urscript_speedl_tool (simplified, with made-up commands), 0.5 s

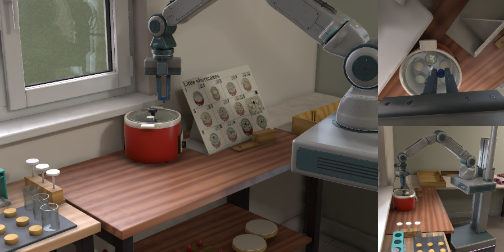R -82 475 1788, 0 100 -1, 100 0 -2, 15. Base. Camera 1343, 0 31 95, 100 1 0

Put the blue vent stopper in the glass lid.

speedl(in_tool([0.005, -0.041, 0.002, 0.00, 0.00, 0.08]), a=5)
rq_move(229)
set_base([0.000, 0.000, 0.000])
